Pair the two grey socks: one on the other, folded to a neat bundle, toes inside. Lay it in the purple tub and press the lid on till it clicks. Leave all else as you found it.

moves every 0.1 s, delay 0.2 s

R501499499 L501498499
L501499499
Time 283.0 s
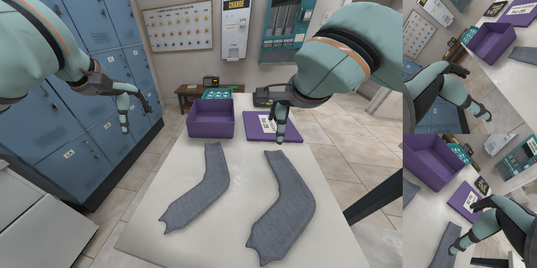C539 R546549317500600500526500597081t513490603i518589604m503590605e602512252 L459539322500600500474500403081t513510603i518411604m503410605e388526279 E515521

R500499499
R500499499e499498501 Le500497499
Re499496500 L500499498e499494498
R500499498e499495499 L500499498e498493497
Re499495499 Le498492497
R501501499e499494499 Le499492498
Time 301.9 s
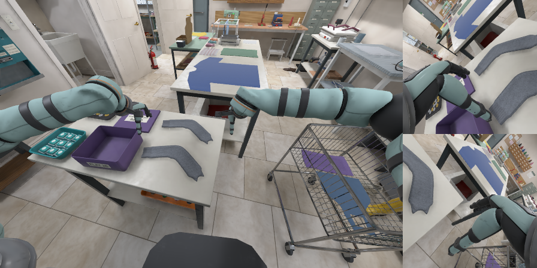C547 R534594355500600500511500599081t513490603i518589604m503590605e595534291 L447583347500600500489500401081t513510603i518411604m503410605e383547284 E506541

B500514471
B500511478
B500507485
B500503493
B500505499
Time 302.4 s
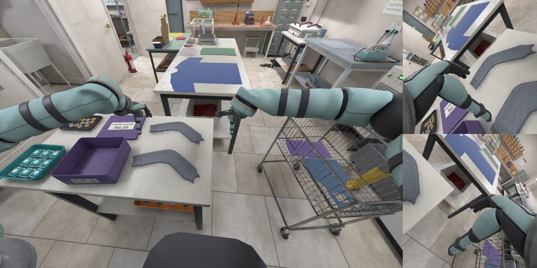C547 R534594355500600500511500599081t513490603i518589604m503590605e595534293 L447583347500600500489500401081t513510603i518411604m503410605e383546282 E506541

B499515500
B499527500
B499539500
B499549500
B499557499
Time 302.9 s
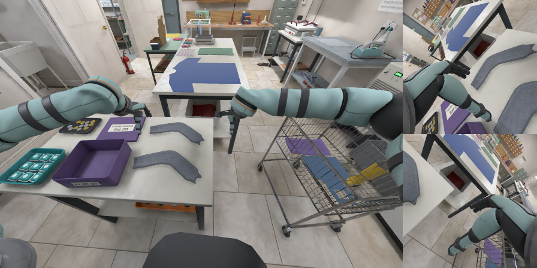C547 R532594356499600500510500599081t513490603i518589604m503590605e588534294 L446582347499600500489500401081t513510603i518411604m503410605e376546282 E506541

B499560499
B499561500
B499559500
B499554500
B499546500
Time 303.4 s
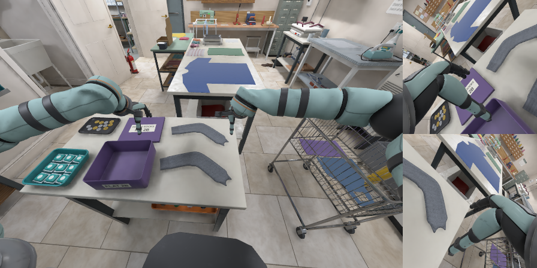C547 R534594355500600500511500599081t513490603i518589604m503590605e591534293 L447583347500600500489500401081t513510603i518411604m503410605e379547282 E506541

B499536500
B499524499
B499511499
hold
hold
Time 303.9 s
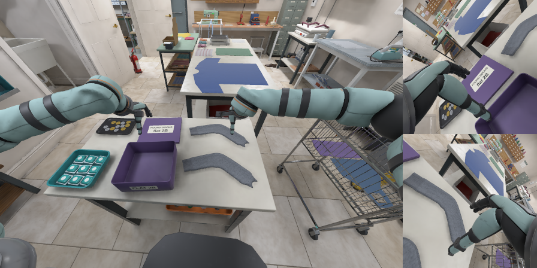C547 R535594355501600500511500599081t513490603i518589604m503590605e597534293 L448583347501600500489500401081t513510603i518411604m503410605e385547282 E506541

hold
hold
hold
hold
hold
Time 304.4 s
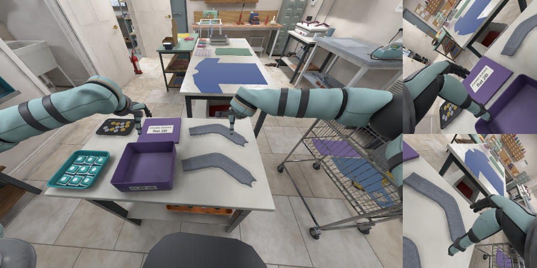C547 R533594356500600500511500599081t513490603i518589604m503590605e593534293 L446583347500600500489500401081t513510603i518411604m503410605e382546282 E506541

hold
hold
R500499498500500501500
R496501496498501503500
R492504492495501507500
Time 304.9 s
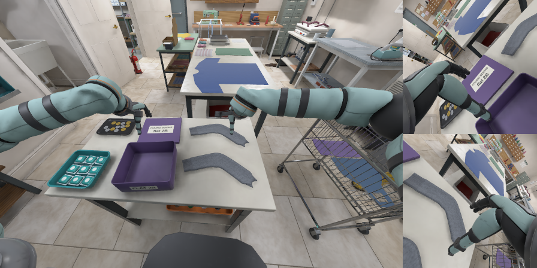C547 R533594355500600500511500599081t513490603i518589604m503590605e594534293 L447583347500600500489500401081t513510603i518411604m503410605e382547282 E506541

R487507488493502511500e501505500
R483507485491504516500e501505500
R478507481487506520500e504511499
R473506477484507524500e503514500
R469502475482509528500e506515498
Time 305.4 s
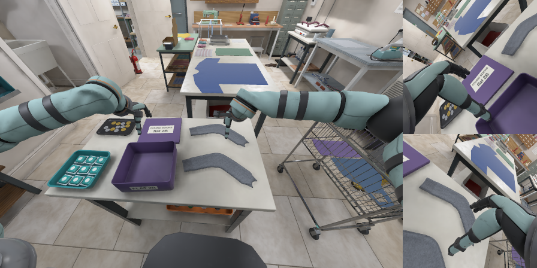C547 R526597350479597488514516598081t513490603i518589604m503590605e595538293 L447583347500600500489500401081t513510603i518411604m503410605e382547282 E506541

R466496475479512532500e506517498
R464489476475515535500e506519497
R465481478471518537500e505521497
R468472483468520539500e507522495
R473465491465523541500e508524494
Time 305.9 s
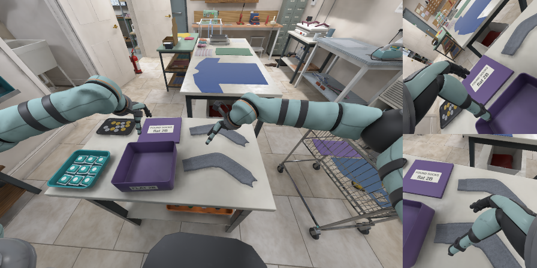C547 R505595336426558467512560579081t513490603i518589604m503590605e598546292 L447583347500600500489500401081t513510603i518411604m503410605e382546282 E506541

R481459501461526542500e508525493
R492457511457528542500e507527492
R503459521453529542500e508527490
R512462530449529543500e505527491
R518467537445529544500e501526493
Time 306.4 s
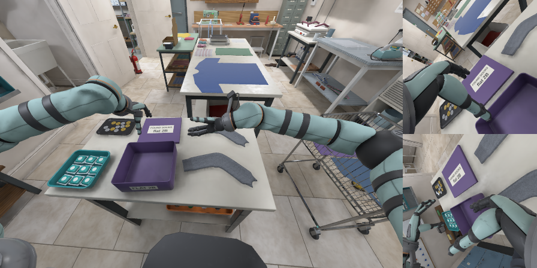C547 R493572338404471502472594520081t513490603i518589604m503590605e602558288 L447583347500600500489500401081t513510603i518411604m503410605e382547282 E506541

R521475541441527545500e497524495
R524485541438524546500
R524499536436521546500
R523511528436519545500
R521521518437517544500
